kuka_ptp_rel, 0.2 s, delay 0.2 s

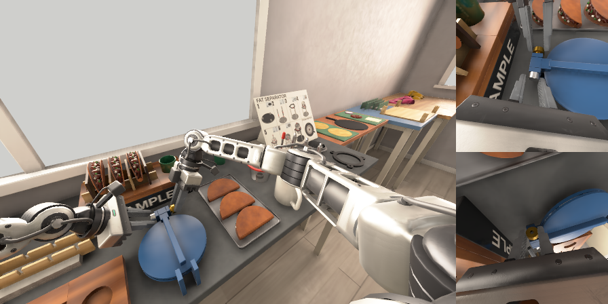R joints 69 33 -68 75 -82 83 127, 509 -109 46, -13 48 -87, -99 -3 13, 24. L joints 87 29 -108 90 -74 25 -47, 508 -24 38, 21 -70 -68, -96 -3 -27, 26. Torso joints 405. Base. Head -32 30. Camera 117 -48 443, 73 -46 -50, -54 -84 0

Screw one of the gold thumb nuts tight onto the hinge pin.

R: PTP_REL {A1 -3.04, A2 5.42, A3 -0.26, A4 11.10, A5 -9.93, A6 -9.93, A7 3.23}
R: GRIP(14.3)
L: PTP_REL {A1 -1.87, A2 -3.22, A3 3.49, A4 -8.99, A5 8.57, A6 11.31, A7 -1.87}
L: GRIP(25.4)
